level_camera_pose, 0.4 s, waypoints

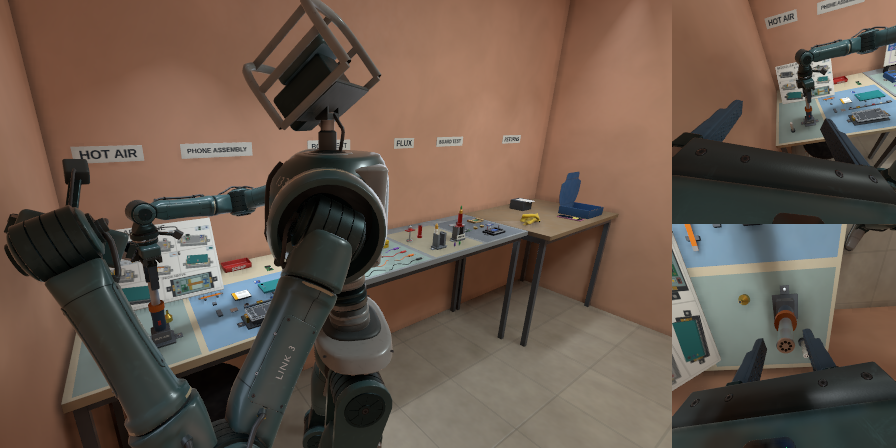R -533 437 862, -1 100 0, 67 1 -74, 52. L -387 166 475, -54 25 81, 81 43 40, 110. Base. Camera 637, 0 29 96, 100 0 0
R367609465499600500567501426052 L403542369446525581581543540110 B500500500

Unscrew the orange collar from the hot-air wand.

R367618465498600500483500401052
